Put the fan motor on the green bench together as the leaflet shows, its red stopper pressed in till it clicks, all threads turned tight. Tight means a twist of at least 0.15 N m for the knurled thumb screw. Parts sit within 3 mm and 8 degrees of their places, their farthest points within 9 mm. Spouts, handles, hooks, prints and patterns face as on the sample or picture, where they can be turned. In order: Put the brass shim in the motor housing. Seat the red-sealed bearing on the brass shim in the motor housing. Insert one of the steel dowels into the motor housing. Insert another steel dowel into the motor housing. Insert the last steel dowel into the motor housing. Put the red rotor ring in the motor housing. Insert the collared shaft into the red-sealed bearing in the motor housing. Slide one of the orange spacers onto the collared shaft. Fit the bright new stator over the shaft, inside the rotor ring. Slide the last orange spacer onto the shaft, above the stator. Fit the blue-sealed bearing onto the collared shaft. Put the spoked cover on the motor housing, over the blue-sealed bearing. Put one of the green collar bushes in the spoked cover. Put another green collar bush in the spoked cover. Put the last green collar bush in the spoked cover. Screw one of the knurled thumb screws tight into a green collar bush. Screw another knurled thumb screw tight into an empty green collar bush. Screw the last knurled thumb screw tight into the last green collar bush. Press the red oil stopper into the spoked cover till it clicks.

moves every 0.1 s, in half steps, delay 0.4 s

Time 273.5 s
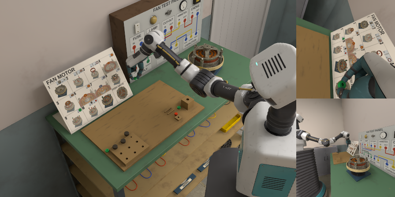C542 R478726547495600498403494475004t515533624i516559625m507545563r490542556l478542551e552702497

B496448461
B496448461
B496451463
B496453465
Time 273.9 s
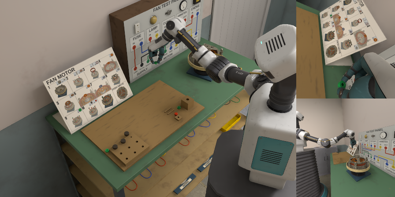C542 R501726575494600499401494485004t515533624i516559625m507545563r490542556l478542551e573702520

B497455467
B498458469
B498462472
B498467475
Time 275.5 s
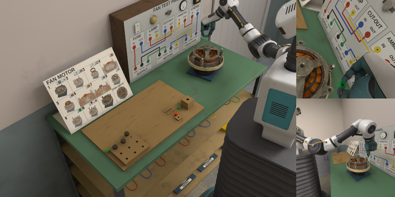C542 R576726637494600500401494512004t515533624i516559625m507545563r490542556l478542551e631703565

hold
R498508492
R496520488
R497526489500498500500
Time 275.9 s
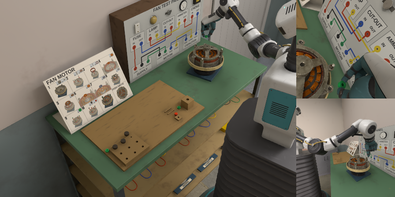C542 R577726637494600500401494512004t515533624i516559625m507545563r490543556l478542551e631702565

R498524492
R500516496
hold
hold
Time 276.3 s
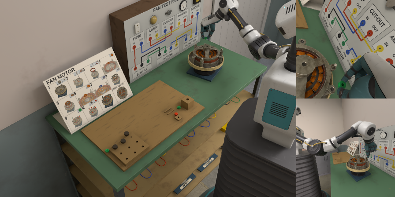C542 R576729636494600500401494512004t515533624i516559625m507545563r490543556l478542551e631704565

R500494496
hold
hold
hold
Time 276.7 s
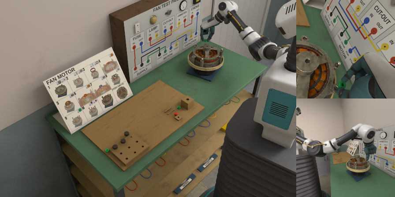C542 R576732636494600500401494511004t515533624i516559625m507545563r490543556l478542551e632705564

R500496496
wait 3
R502504497498500499500
R502512497
R501516498497502498500
R501516498
R501512498
R502510497
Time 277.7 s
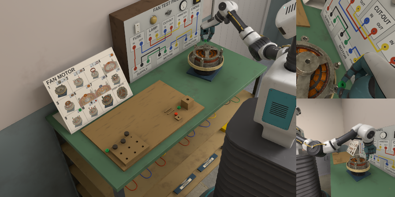C542 R576733636495600500401495511004t515533624i516559625m507545563r490543556l478542551e632705564

R502508497
R501510494
R501512494
R502514497
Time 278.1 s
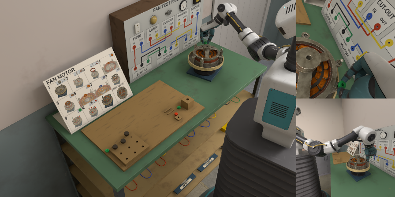C542 R576737636495600498401496512004t515533624i516559625m507545563r490543556l478542551e631706564

R502514497
hold
Rt503512496
hold
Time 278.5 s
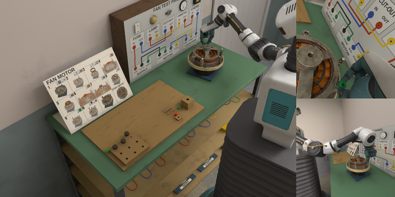C542 R576738636495600499401495512004t515534624i516559625m507545563r490543556l478542551e631706563

hold
R501508494t502515496i503483494
R500504496i503483493
R500500496
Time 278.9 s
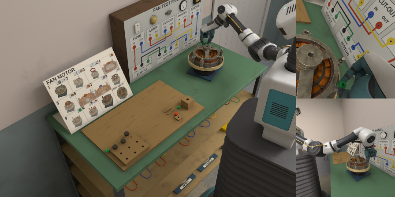C542 R576738636495600499401495512004t515534624i516559625m507545563r490543556l478542551e631706564

R500496496t502512496i502487495
Rt501505499i501496499
Rt500499500i500502501
Rt500497499i500504500
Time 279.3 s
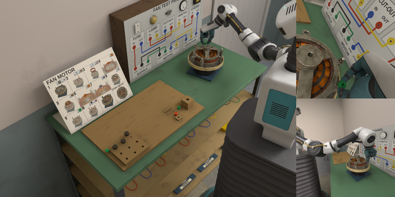C542 R576738636495600499401495512004t515533624i516558625m507545563r490543556l478542551e631706564

Rt500495500i499505500
Rt500495500i499506500m500498503r500499502l500498504
Rt500497500m500499504r500498506l500499503
Rt500499500i500502500m500499507r500499504l501498506
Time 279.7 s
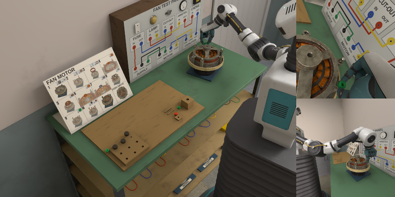C542 R576738636495600498401496512006t515532624i516560626m507545563r490543556l478542551e631706564

R500494496m500500504l501500503
R500488496501500498500i500499500r500500502l500500503
R499484494502500497500m499500502l500500502
R499480494503500495500r500500502
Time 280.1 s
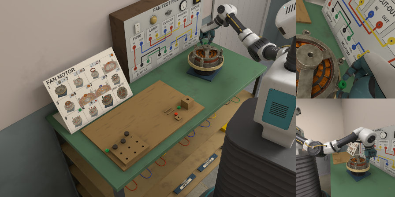C542 R576738636496600498401496512013t515527624i515567626m507544566r490541560l478540554e631706564

R499480494502500492500t500504500i500494500m500500505r500499504l501499502
R500480496
R500484496t500504500i501493499
R502488497t500504500i501493499
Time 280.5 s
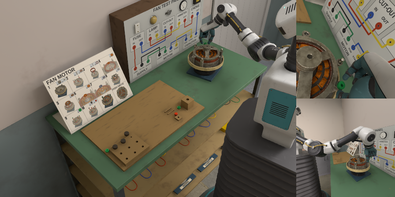C542 R576737636497600499401497512013t515527624i515566626m506544570r490541563l478540558e631706564

R502490497i501495500
Rt500504500i500496500
R500498496t500504500i501496500
R500500496t500504500i501495500
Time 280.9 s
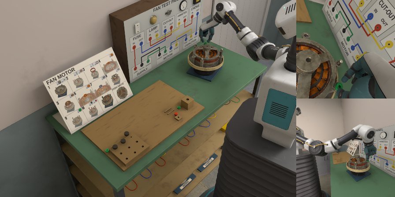C542 R576734636500600500401500512005t515531624i516559625m507544575r490540566l479539560e629705564

R500502496t500504500
R499502497t500504500
R499502497t500504500
R502504497t500505500
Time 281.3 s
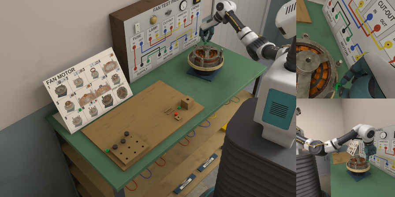C542 R576734636500600500401500512000t515535624i516554625m507544575r490540566l479539560e629705564

R502506497t500504498i500494498m500500499
R503510495t500505498m500500497r500500497l500501498
R503514495t501510496i502488496l501500497
R505518496t502516494i504481492m500500497r500500497l501500497
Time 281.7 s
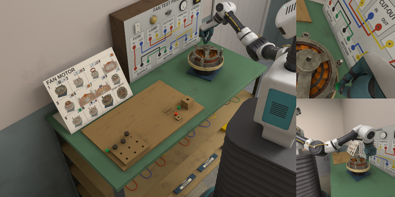C542 R576735636500600500401500512000t515539625i517552626m507544575r490540566l479539560e629705564

R505524496t502517493i504480491m500500497r500500497l501500497
R507528497m500500497r500500497
R507532497m500500497r500500497l500500498
R507534497m500500497r500501497l500500498
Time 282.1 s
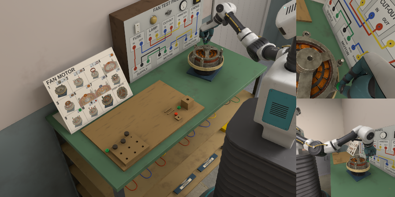C542 R576736636499600501401499512000t515541624i517552626m507544572r490540564l479539557e629706564

hold
Rt502516494m500500497r500501498l500501498
R504534498
Rm500500497r500501498
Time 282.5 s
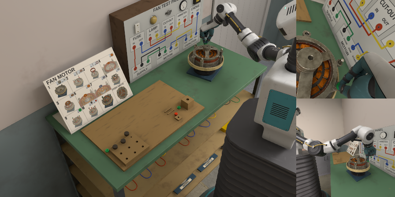C542 R576736636498600502401498512000t515541624i516552626m507544568r490540560l479539554e630706563

hold
R504528498m500501498l500501499
R502516497r499501499
R501504498
R499492497
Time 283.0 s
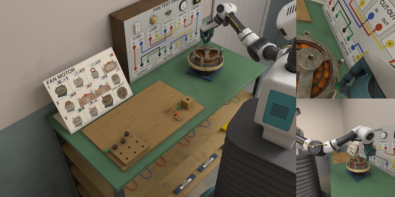C542 R576736636498600502401498512000t515541624i516552626m507544564r490541557l479540552e630706564

R500482496t501514495i503482493m500500501r500501500
R501472494t501506498i502492497m500499505r501498502l501499503
R501462484502496501500t500492500i498510500m500498508r500498507l501498507
R497454467502488501500t500485500i498519500m500500506r500499505
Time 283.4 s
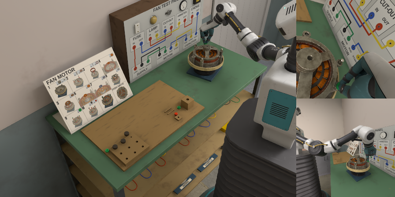C542 R576736636499600500401499512000t515541624i517552626m507545562r490542556l478541551e629706564

R494456449500482500500i497518500m499500506r500500503
R493458439499480502500i499510500m499500505r500500502l500500502
R494470445499480502500i499503500r500500502l500500502
R496478460499486502500r500500502
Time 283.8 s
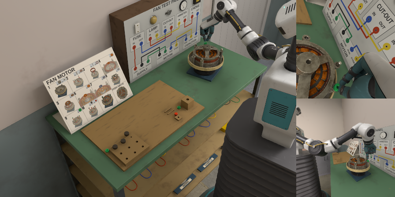C542 R576731635500600500401500510000t515537624i517554626m507543569r490540561l479539556e630705564

R497488475497492501500r500500502
hold
hold
Rr500500501
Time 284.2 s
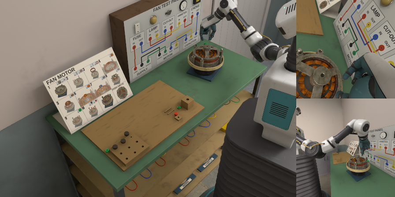C542 R575724624499600500400499497015t515526624i515568625m506543574r490541564l478539559e634707564

hold
hold
B501505506
B504514517
B507524530
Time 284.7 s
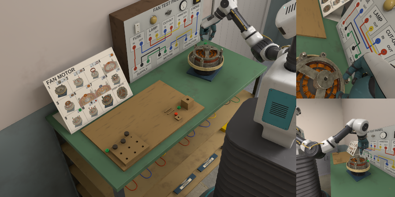C542 R575723622499600499400499495015t515525624i515568625m506543574r490540566l478539560e635707564

B509534542
B511542552
B512550561
R502496497 B513556569
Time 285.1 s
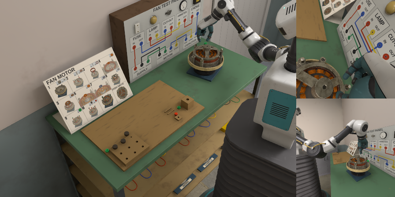C542 R570723620498600499400498493015t515525624i515568625m506543574r490540566l478539560e631707562

B514559573
B514562577
B514564579
B514564579
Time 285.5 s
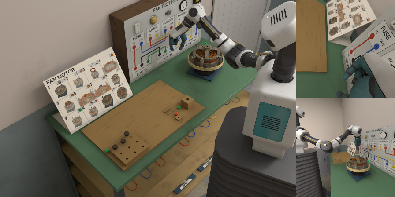C542 R524723595499600499403499476015t515525624i515568625m506543574r490540566l478539560e600707551

B514561575
B513557570
B512551563
B511544555
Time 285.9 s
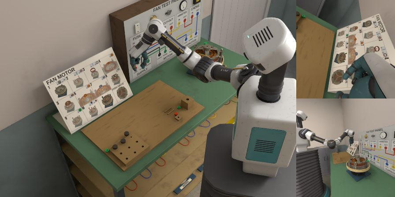C542 R474723552499600499411499454015t515525624i515568625m506543574r490540566l478539560e559707527

B509535544
B507527533
B504516520
B502506509
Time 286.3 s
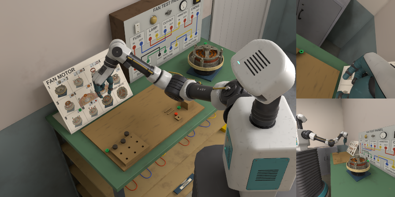C542 R439723504500600499422499437015t515525624i515568625m506543574r490540566l478539560e526707496

hold
hold
hold
hold
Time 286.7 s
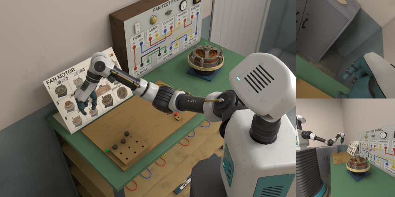C542 R427723482500600499428499431015t515525624i515568625m506543574r490540566l478539560e512707479

hold
hold
hold
hold
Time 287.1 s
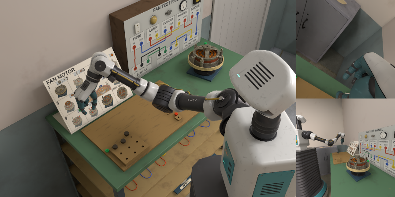C542 R427723484500600498428499431015t515525624i515568625m506543574r490540566l478539560e511707478

hold
hold
R505504491500498500500
R511516486500494500500
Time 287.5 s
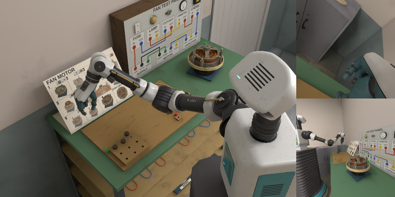C542 R427723483500600499428499431015t515525624i515568625m506543574r490540566l478539560e511707478

R519536477499488502500
R527554467499484502500
R535570458499480502500
R538578453498478503500
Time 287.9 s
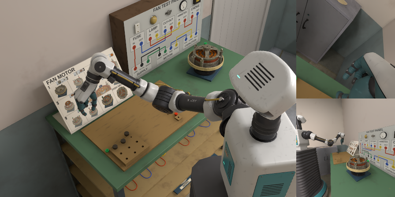C542 R427724482500600498429499430015t515525624i515568625m506543574r490540566l478539560e511707478

R539582451498476503500
R539580451496476502500
R535574454497478501500
R530564459499482502500
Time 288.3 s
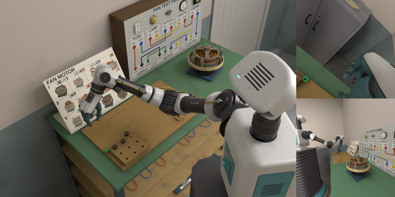C542 R433736475499600498437498422015t515525624i515568625m506543574r490540566l478539560e518713479

R522546471499488502500
R516528482499492502500
R508510491
R505500496500498500500
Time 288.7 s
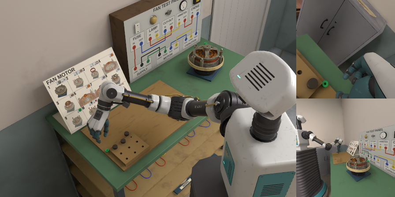C542 R439751467498600496449495414015t515525624i515568625m506543574r490540566l478539560e526721479

R501496498
hold
hold
hold
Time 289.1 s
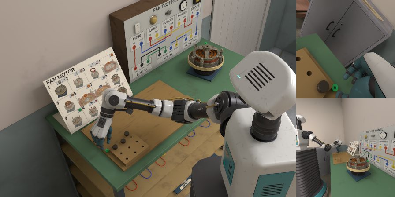C542 R442759463497600495455495411015t515525624i515568625m506543574r490540566l478539560e529725477

R504506498
R506518499
R506528499
R503530499
R503526499
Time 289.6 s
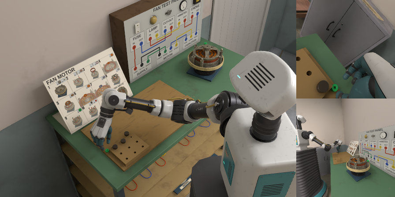C542 R442759463497600495455495411015t515525624i515568625m506543574r490540566l478539560e529725477

R503518499
R502508497
hold
hold
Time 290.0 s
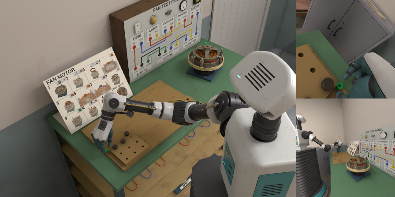C542 R443764463498600495455495411015t515525624i515568625m506543574r490540566l478539560e530727476

Rt500505500i500495500
hold
Ri500495500
Rt500504500i500494500
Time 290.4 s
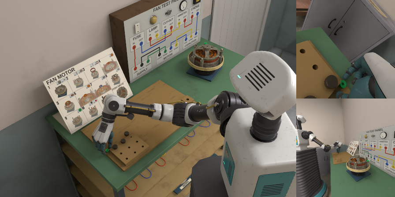C542 R443767463497600495455495411016t515525624i515568625m506543574r490540566l478539560e530727475

Rt500504500i500495500
Rt500504500i500494500
Rt501505500i501494500
Rt501503499i501497499
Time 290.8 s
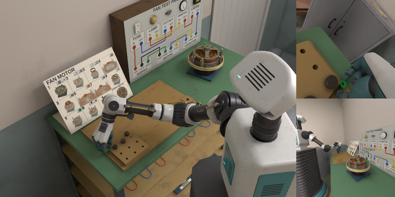C542 R443767463497600495455495411010t515529624i515563626m506543574r490540566l478539560e530727475

Rt501508498i501493497m500500498r500500499l500500499
Rt502514496i502488495m501500497r500500497l501500497
Rt502516495i502487495
Ri502487495m500500497r500500497l501501497
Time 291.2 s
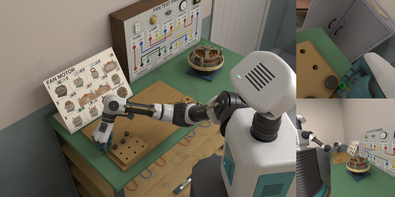C542 R443767463497600495455495411005t515530625i516558626m506543574r490540566l478539560e530727475

Rm500500497r500500497l501500497
Rm500500497l500500498
Rm500500497r500500497l500500498
hold
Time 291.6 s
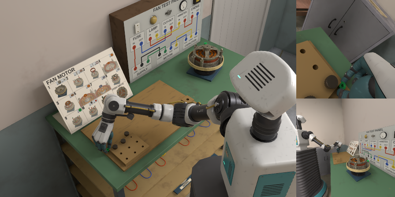C542 R443767463497600495455495411004t515532624i516557625m507543572r490540563l479539557e530727475

R501492498m500500497r500501497l500501498
R501484498
R503464499m500500497r500501498l500501498
R504440500
R504418500
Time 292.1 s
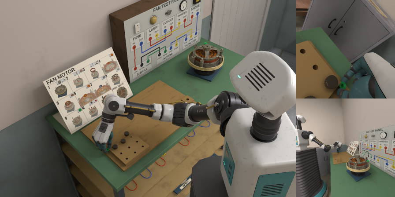C542 R443767463497600495455495411004t515532624i516557625m506544568r490540559l479540554e530728475

R506404501m500501498r499501499l500501499
R509398501
R509396501500498500500
R509400501
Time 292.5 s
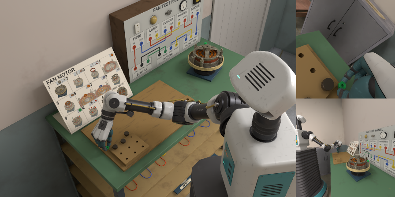C542 R443761463497600495455495411004t515532624i516557625m507544565r490541557l478541552e530725477

R507410500
R506430499
R506452499
R504472500500498500500
